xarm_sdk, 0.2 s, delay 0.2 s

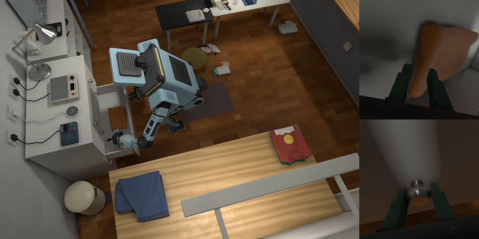R 403 -162 374, 91 0 -42, 0 -100 -1, 34. L 559 166 364, 0 -70 -71, 0 -71 70, 26. Base. Camera 208 1154 2414, -10 -43 -90, -97 23 -1
right.set_servo_cartesian([403.2, -162.4, 374.4, -178.1, -65.2, -1.8])
right.set_gripper_position(264)
left.set_servo_cartesian([559.2, 165.6, 364.1, 135.5, 0.1, -0.2])
left.set_gripper_position(203)
base.move(0.0, 0.0, 0.0)

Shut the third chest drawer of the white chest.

right.set_servo_cartesian([401.4, -161.2, 374.5, -178.3, -65.0, -2.2])
right.set_gripper_position(2)
left.set_servo_cartesian([559.0, 167.1, 371.0, 136.0, 0.2, -0.2])
base.move(0.0, 0.1, 0.0)
